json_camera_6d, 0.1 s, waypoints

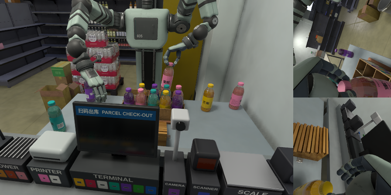R -188 0 658, -1 87 50, 69 37 -62, 37, tips 12 14 104, 18 64 106, 4 64 105, -11 64 102. L 124 -176 862, -25 94 25, 94 29 -18, 19, tips 13 -23 104, 17 -53 106, 3 -56 106, -10 -48 103. Base. Camera 468, 0 -87 -49
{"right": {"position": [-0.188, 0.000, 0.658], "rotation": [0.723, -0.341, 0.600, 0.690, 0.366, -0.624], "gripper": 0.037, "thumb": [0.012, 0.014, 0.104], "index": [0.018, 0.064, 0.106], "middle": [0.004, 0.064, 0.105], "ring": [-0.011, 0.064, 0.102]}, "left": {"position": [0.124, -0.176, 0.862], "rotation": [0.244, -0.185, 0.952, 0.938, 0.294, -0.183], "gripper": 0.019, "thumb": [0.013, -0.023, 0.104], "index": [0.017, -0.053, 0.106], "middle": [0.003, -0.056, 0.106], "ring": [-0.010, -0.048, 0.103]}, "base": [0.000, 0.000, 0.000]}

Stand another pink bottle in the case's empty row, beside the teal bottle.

{"right": {"position": [-0.188, 0.011, 0.665], "rotation": [0.723, -0.340, 0.601, 0.690, 0.365, -0.624], "gripper": 0.037, "thumb": [0.012, 0.014, 0.104], "index": [0.018, 0.064, 0.106], "middle": [0.004, 0.064, 0.105], "ring": [-0.011, 0.065, 0.103]}, "left": {"position": [0.125, -0.165, 0.865], "rotation": [0.230, -0.187, 0.955, 0.942, 0.290, -0.170], "gripper": 0.005, "thumb": [0.014, -0.039, 0.100], "index": [0.017, -0.043, 0.102], "middle": [0.003, -0.048, 0.102], "ring": [-0.010, -0.048, 0.103]}, "base": [0.001, 0.000, 0.000]}
